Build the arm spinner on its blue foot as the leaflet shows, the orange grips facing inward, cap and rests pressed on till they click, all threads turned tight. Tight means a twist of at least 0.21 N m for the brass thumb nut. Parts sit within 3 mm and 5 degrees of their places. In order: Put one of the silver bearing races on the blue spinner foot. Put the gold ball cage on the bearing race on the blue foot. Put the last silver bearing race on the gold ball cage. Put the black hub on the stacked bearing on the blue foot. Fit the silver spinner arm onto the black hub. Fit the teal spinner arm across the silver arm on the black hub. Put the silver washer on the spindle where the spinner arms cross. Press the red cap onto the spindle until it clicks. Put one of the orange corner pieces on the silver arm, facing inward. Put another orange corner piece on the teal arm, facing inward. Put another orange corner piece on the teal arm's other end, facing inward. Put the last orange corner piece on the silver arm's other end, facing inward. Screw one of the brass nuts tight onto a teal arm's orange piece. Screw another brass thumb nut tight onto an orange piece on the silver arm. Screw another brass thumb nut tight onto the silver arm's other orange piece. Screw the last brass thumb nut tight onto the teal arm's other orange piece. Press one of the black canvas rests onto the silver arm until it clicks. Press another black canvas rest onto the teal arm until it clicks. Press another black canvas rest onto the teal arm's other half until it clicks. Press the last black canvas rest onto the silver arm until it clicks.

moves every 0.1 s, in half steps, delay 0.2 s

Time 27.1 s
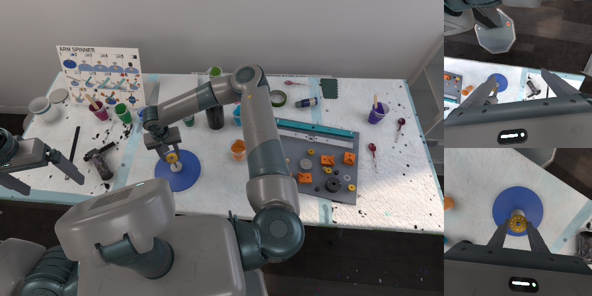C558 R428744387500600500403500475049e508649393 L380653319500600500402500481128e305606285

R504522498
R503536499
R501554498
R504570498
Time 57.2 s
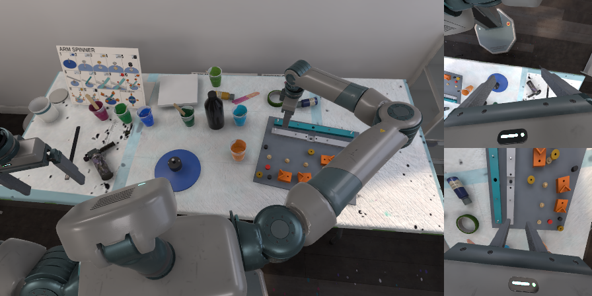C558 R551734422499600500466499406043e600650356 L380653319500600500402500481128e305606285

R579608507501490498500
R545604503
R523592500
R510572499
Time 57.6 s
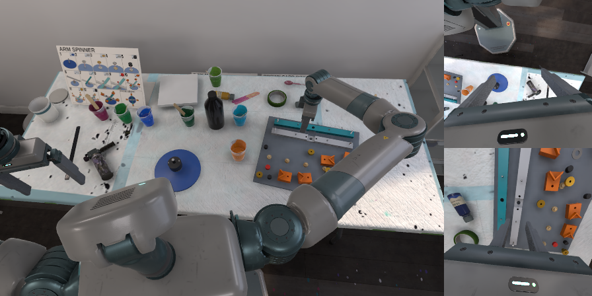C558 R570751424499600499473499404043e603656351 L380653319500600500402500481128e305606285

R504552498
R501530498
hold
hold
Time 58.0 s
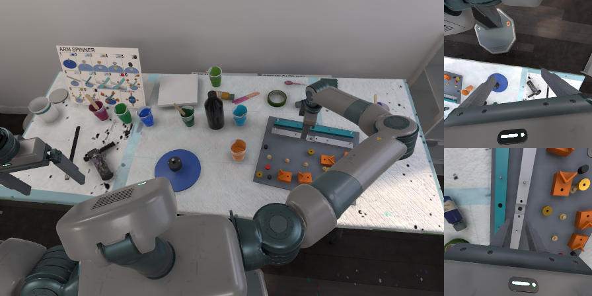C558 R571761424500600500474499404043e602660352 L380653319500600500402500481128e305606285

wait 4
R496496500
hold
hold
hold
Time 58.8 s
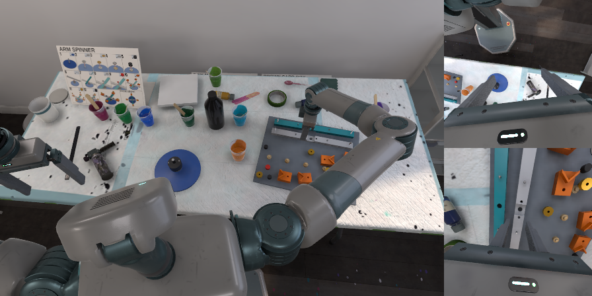C558 R571762424500600500474500404043e602661352 L380653319500600500402500481128e305606285

hold
R498516496
R498532496e490508513
R498542496
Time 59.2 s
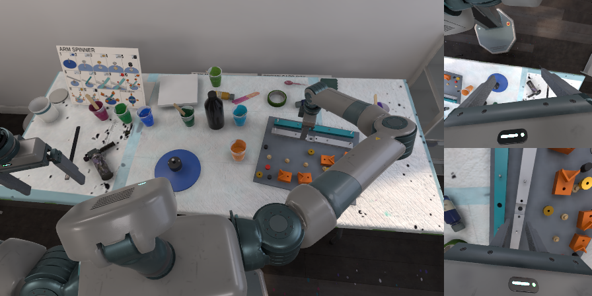C558 R571762425500600500474500404043e602661353 L380653319500600500402500481128e305606285

R499538497
R499524497
hold
R499504497
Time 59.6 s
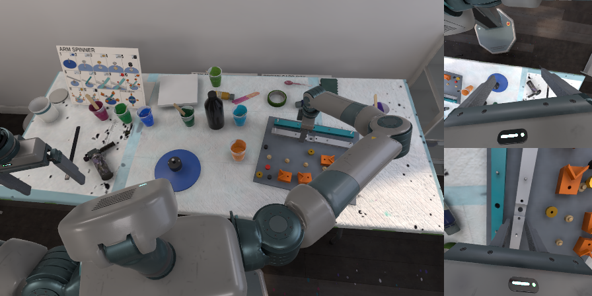C558 R570768424500600500474500404043e600662354 L380653319500600500402500481128e305607285

hold
hold
hold
R498498499500500500460
R499498497500500500460
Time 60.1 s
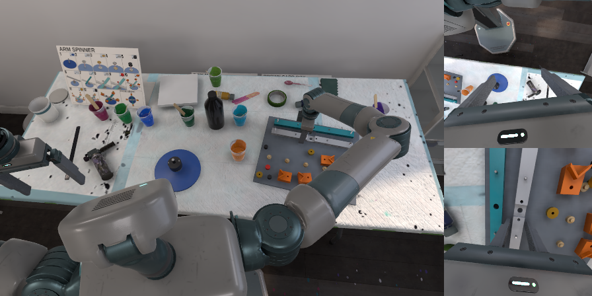C558 R570769424500600500474500404043e600663354 L380653319500600500402500481128e305607285

R499498497500500500471
hold
R499494497
R499484497
R499468497
R498438499
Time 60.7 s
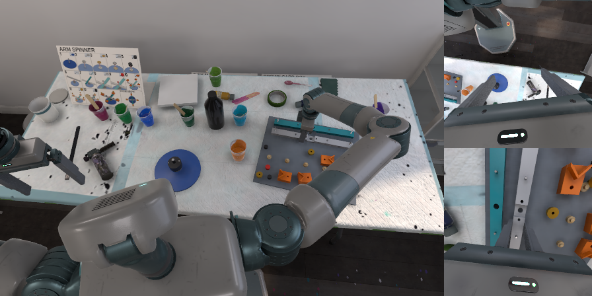C558 R570769424500600500474500404030e600663354 L380653319500600500402500481128e305607285

R498406499
R492368498
R479344497e515448483
R442344491501498498500e503446499 Le499492502
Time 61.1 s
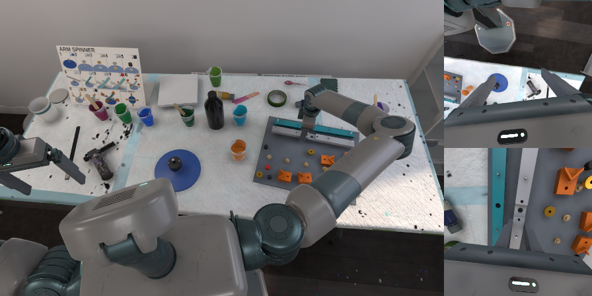C558 R570761424499600500474500404030e603659352 L381653319500600500402500481128e305607285

R402360488500494500500e489452519
R362398481498490499500e469464540
R336430479498486499500e450474561
R319460476498482499500e438480573
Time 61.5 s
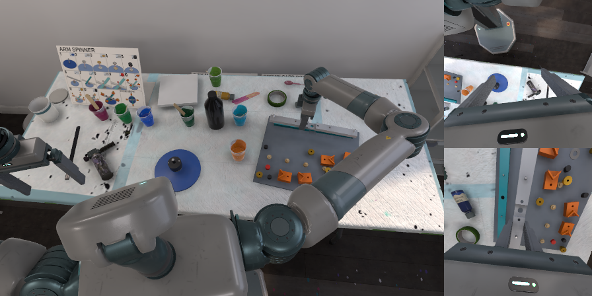C558 R562738423500600501475500403030e603651352 L381653319500600500402500481128e305605285

R314478473500480500500
R313486470500480500500
R312492468500480500500
R314494464500482500500e393496590
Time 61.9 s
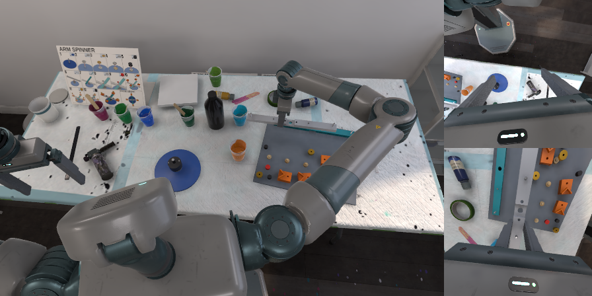C558 R535732420500600500483500401030e593649363 L380653319500600500402500481128e305606285

R314496461500482500500e388496587
R315496460500482500500e377496585
R315494455500480500500e368500582
R317496452500480500500e359500577
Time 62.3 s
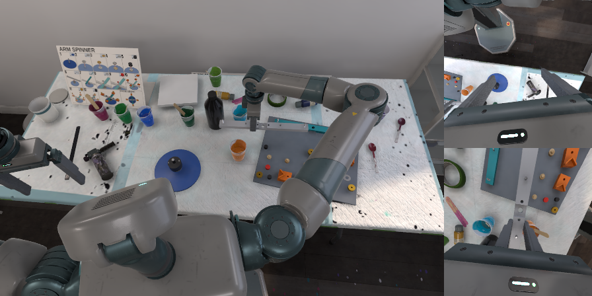C558 R506732415500600500493500400030e577649376 L380653319500600500402500481128e305606285

R319496448500480500500e354500569 Le498504503
R319496444500480500500e352500561
R322496439500482500500e343504553 Le501508503
R323494434500482500500e339504544
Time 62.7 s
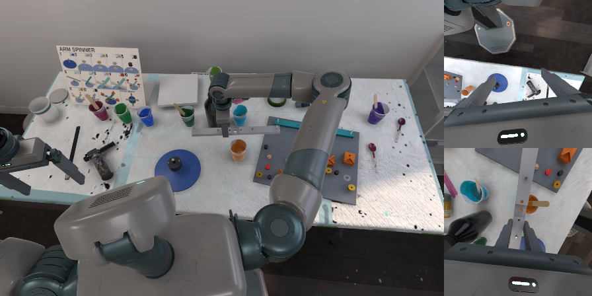C558 R481732409500600500502500400030e561648385 L380653319500600500402500481128e305605285

R325496431500482500500e335508535
R327498430502482501500e330506525
R334502432502482501500e333512515
R349514436e345518506
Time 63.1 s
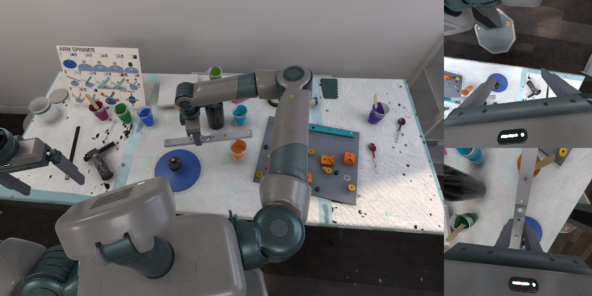C558 R450732398500600500513500401030e530649393 L380653319500600500402500481128e305606285

R366524444500490500500e362524497
R397536455e386532493
R423544466e415536491
R453544477e444534492
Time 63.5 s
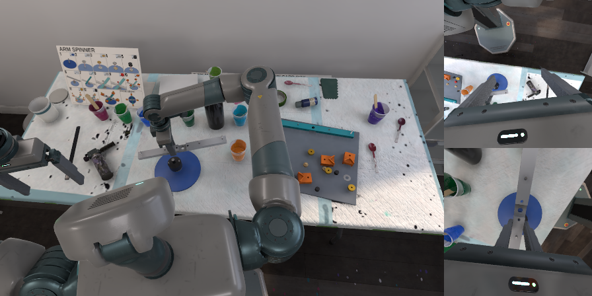C558 R426735389500600500520500402030e508652393 L380653319500600500402500481128e305606285

R475538487e468524495
R491524495
hold
hold
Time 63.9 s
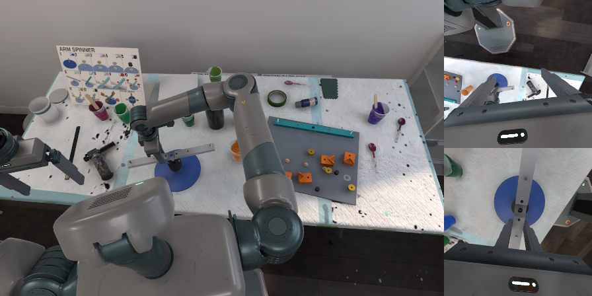C558 R418742385500600500520500402030e501657393 L380653319500600500402500481128e306606285

hold
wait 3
R507496497
hold
hold
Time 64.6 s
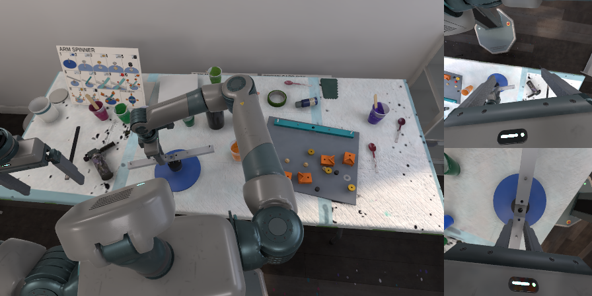C558 R418743385500600500520500402030e501657392 L380653319500600500402500481128e306606285

hold
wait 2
R503498499
R504502500
R505506499
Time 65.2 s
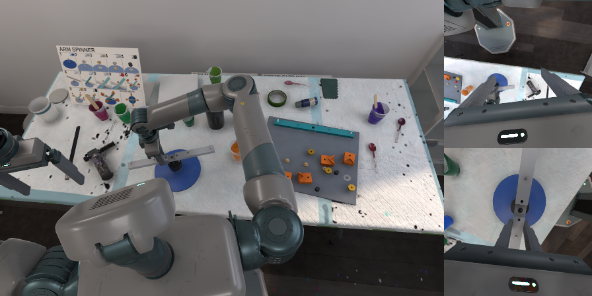C558 R418744385500600500520500402030e501657393 L380653319500600500402500481128e306606285

R504510498
R504510498
R503510499
R503510499
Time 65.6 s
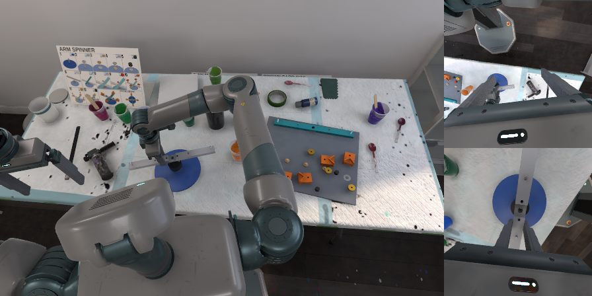C558 R419745385500600500520500402030e501658392 L380653319500600500402500481128e306606285

R503512499
R504512498
R504512498
R504512498
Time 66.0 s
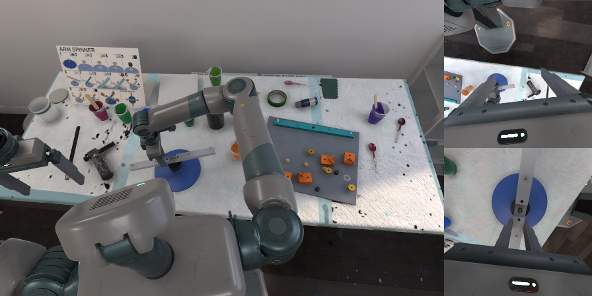C558 R419748385500600500520500402030e501660392 L380653319500600500402500481128e306606285

R504512498
R503512499
R503510499
R503510499
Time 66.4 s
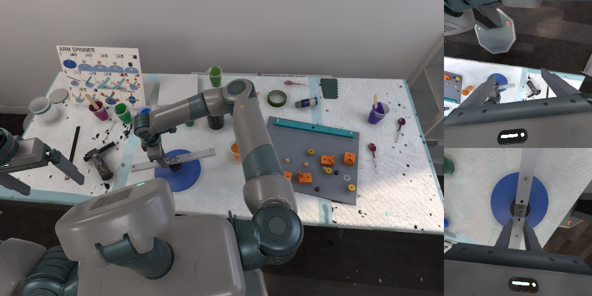C558 R419750385500600500520500402030e501662392 L380653319500600500402500481128e306606285

R503508499
hold
hold
hold
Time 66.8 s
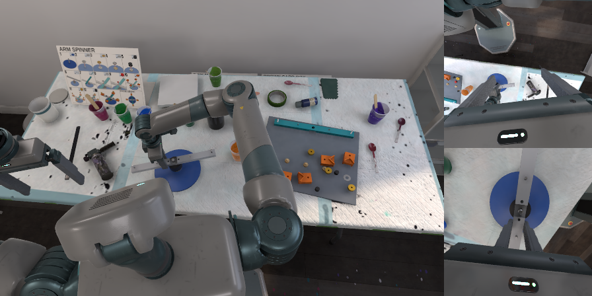C558 R419752385500600500520500402030e501663392 L380653319500600500402500481128e306606285

hold
R504498498500500500512
hold
R502500497
hold
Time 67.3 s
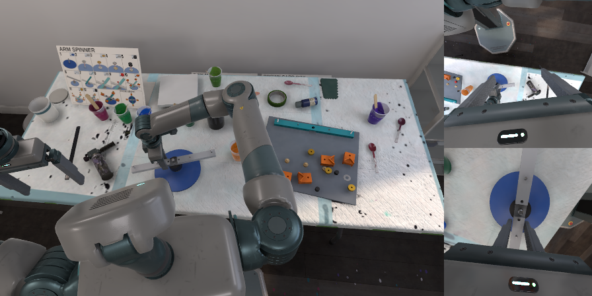C558 R419752385500600500520500402042e501663392 L380653319500600500402500481128e306606285

R501496498
R501482498
R504464500
R511438502
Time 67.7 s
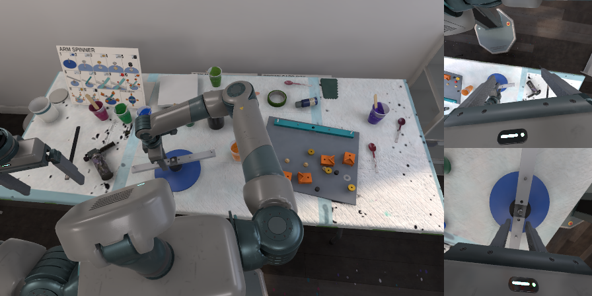C558 R419753385500600500520500402042e501663392 L380653319500600500402500481128e306606285

R530420508e533444508
R566406518500502500500
R603410531500504500500
R638428542500508500500
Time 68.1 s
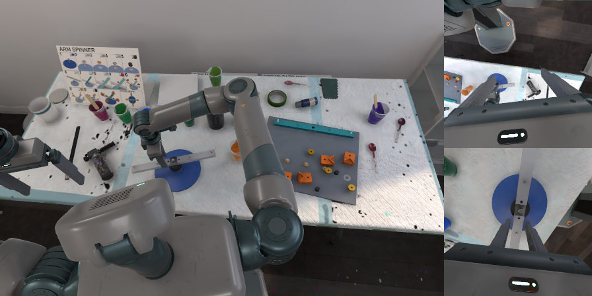C558 R421744386500600500520500402042e505656393 L380653319500600500402500481128e306606285

R659450550500510500500
R668474553500512500500e659480487
R673486554498514499500e662488478
R673494554498516499500e661490468
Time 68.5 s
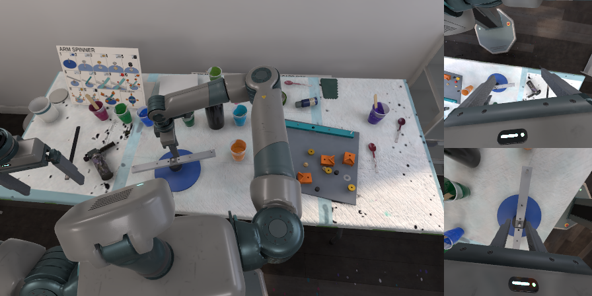C558 R441733393499600500516500401042e528650393 L380653319500600500402500481128e306606285

R675496555499516497500e652494460
R675500555501516498500e647500452
R675498555501516498500e642500445
R675498555500516500500e633502440
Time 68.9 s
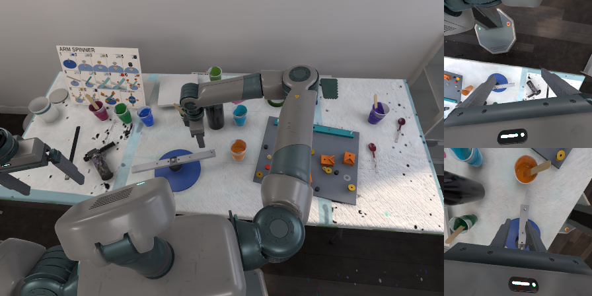C558 R467732402499600500508500400042e553648388 L380654319500600500402500481128e305607285

R676500553500514500500e625498435
R675500555500514500500
R675498555501514498500
R675498555501516498500
